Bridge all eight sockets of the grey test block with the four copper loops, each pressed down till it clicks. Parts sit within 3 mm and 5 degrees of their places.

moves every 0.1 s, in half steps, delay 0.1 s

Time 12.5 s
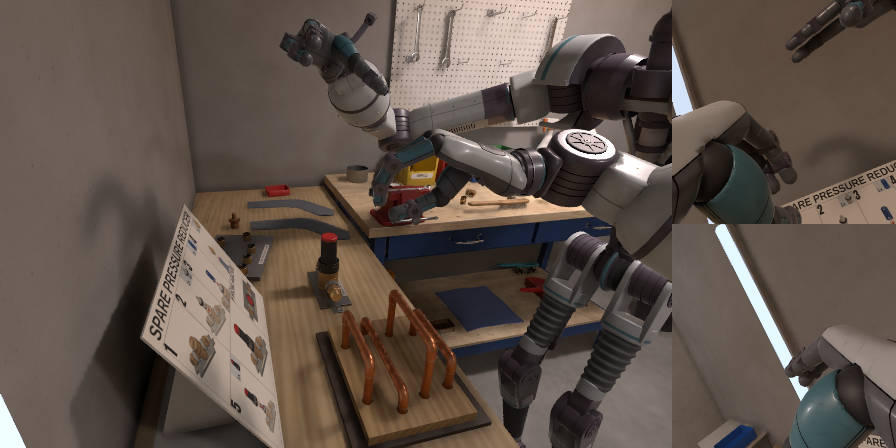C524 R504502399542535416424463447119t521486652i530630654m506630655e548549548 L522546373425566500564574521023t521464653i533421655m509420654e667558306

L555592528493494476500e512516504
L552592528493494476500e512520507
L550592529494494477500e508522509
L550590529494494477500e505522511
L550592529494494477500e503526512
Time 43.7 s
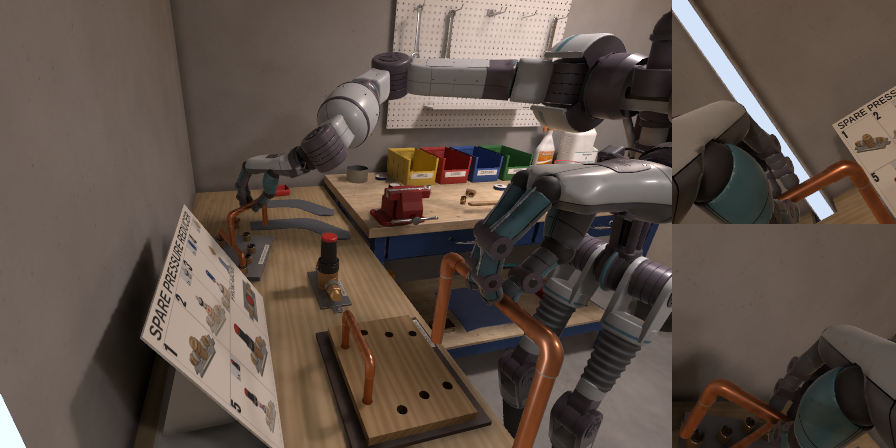C524 R446584470463591517418460540010t521544653i534574655m509574655e541509546 L541548326451586487583551523010t521458653i533428655m509427654e695533294

R443558540499510503500e493532476
R463558527499506503500e494532477
R484554513501504502500e497528481
R497542502e498522487
R502524499e498512494
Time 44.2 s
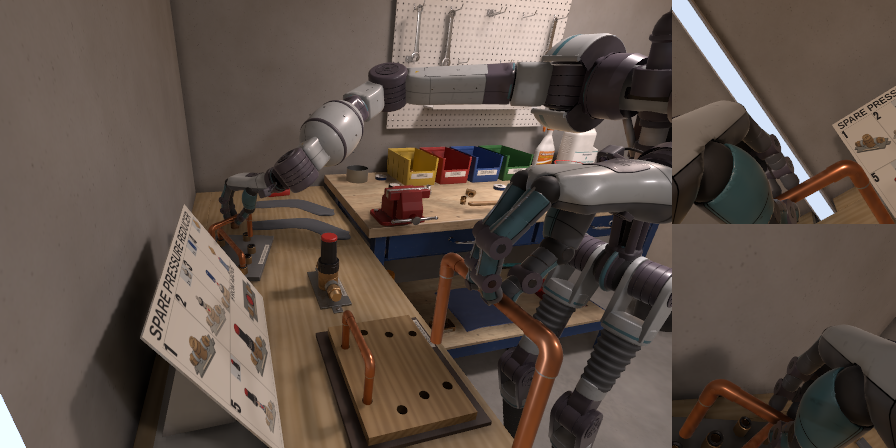C524 R433599480465591520421459546010t521544653i534574655m509574655e539516541 L541548326451586487583551523010t521458653i533428655m509427654e695533294

hold
R502500499
hold
hold
R502500496497500499500
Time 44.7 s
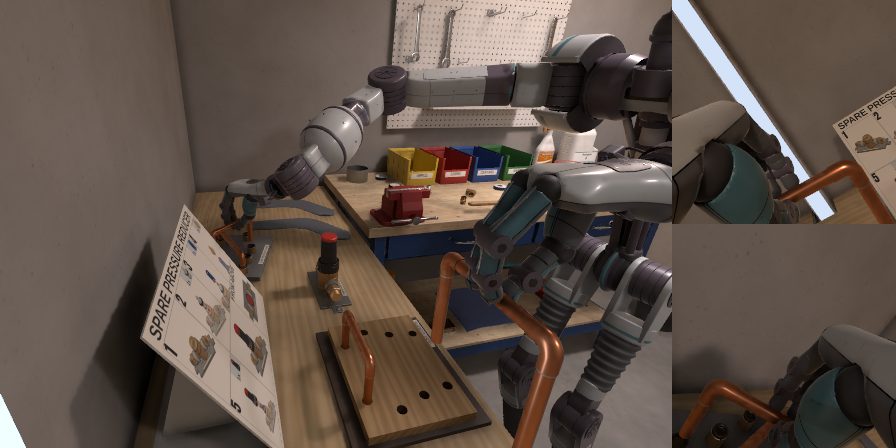C524 R433602480464591521422459547010t521544653i534574655m509574655e539518540 L541548326451586487583551523010t521458653i533428655m509427654e695533294

R501500494
R502504496497500499500
R502508499
R501510502
R500510500
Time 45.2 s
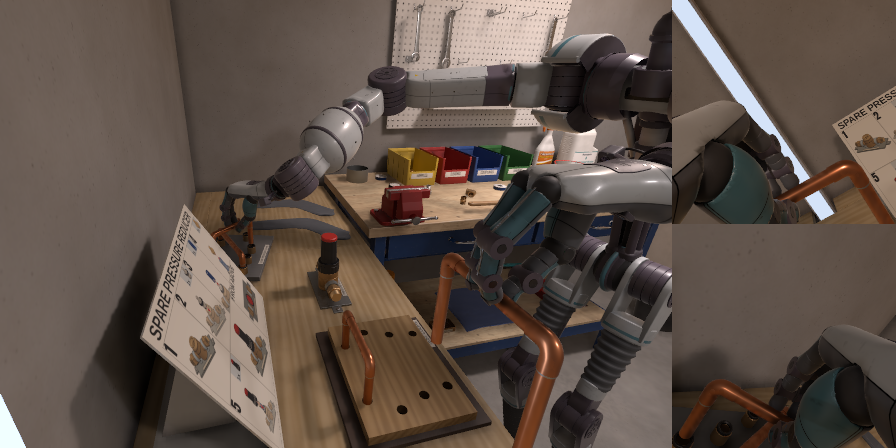C524 R433603479465592519421460547010t521544653i534574655m509574655e539519540 L541548326451586487583551523010t521458653i533428655m509427654e695533294

R500512500
R502510499
R500510500
R500510500
R500512500
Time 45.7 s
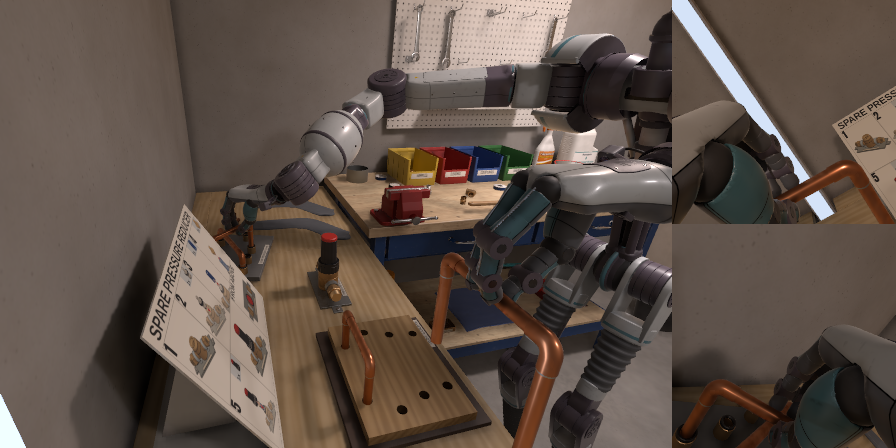C524 R433606479465592519422460547010t521544653i534574655m509574655e539520539 L541548326451586487583551523010t521458653i533428655m509427654e695533294

R500508500
hold
Rt501521493m500489495
hold
Rt501522492i498489496
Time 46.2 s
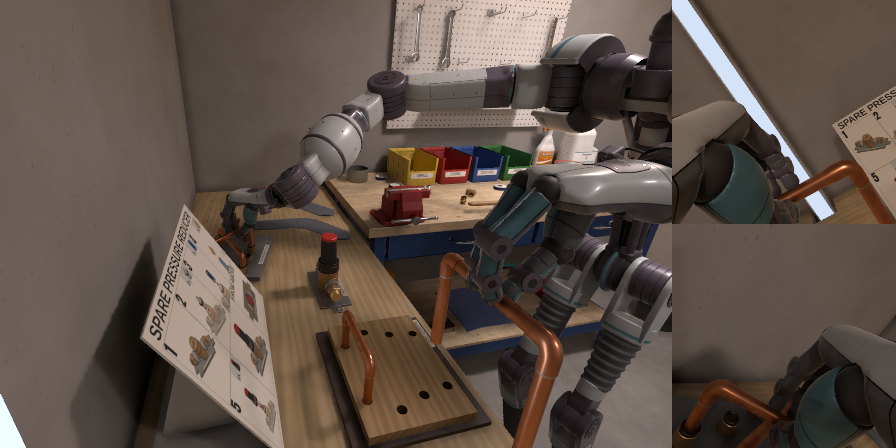C524 R433608479465592519422460547010t521544653i534574655m509574655e539521539 L541548326451586487583551523010t521458653i533428655m509427654e695533294

R502502499t503533486i497483493m498484492
R502506499t504537483i497482492m498482491
R500510500t504537483i496481492m498481491
R500510500
R500510500
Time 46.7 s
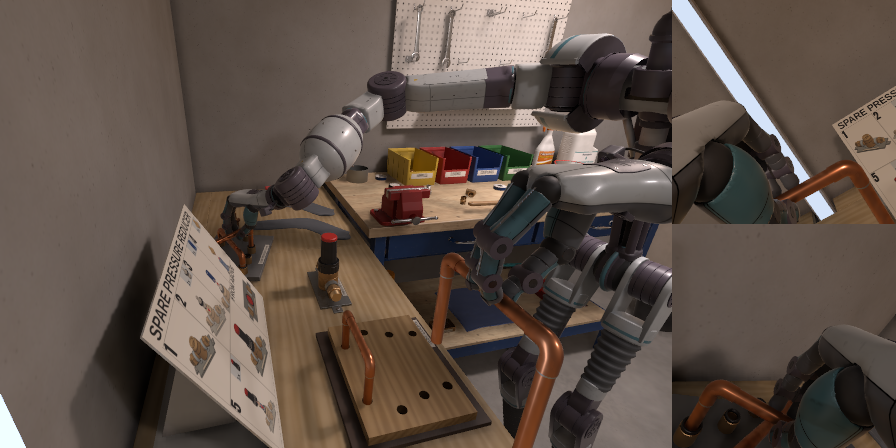C524 R433610479465592519422460547009t521544653i534573654m508574654e539522538 L541548326451586487583551523010t521458653i533428655m509427654e695533294

R501510502e499500496
R501512502
R503514501
R503518501
R501522502
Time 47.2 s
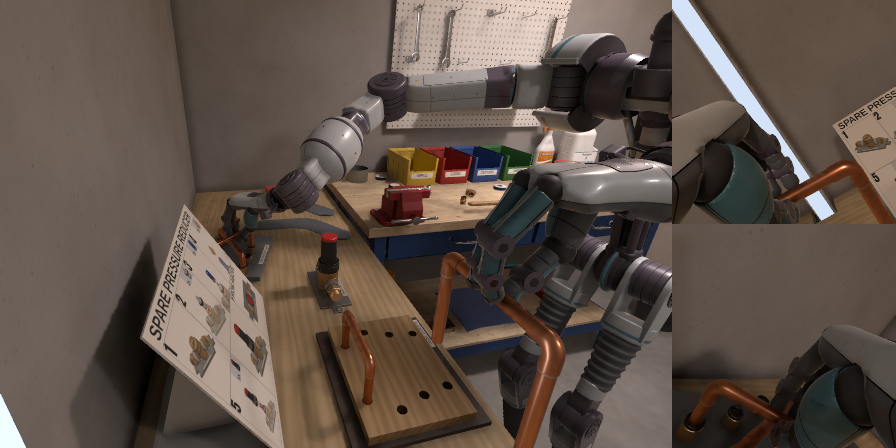C524 R433611479464591519422460547009t520545653i532574654m507574655e539523537 L541548326451586487583551523010t521458653i533428655m509427654e695533294

R501526502
R500530500t506537483i498481493
R498502501500500500500 L496500501
R498502501499500498500
R498504501499500498500
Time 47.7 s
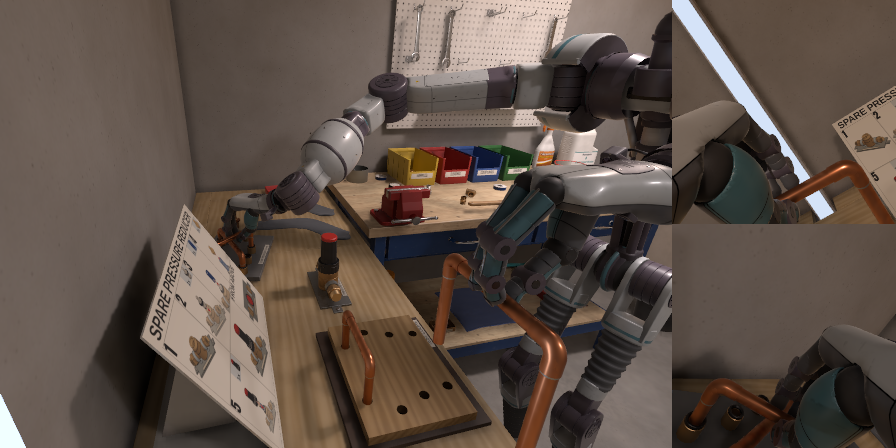C524 R433611479463591519422459547009t520546653i533575655m507575655e539524537 L541548326451586487583551523010t521458653i533428655m509427654e695533294

hold
hold
hold
R501498502
R501492502499500498500
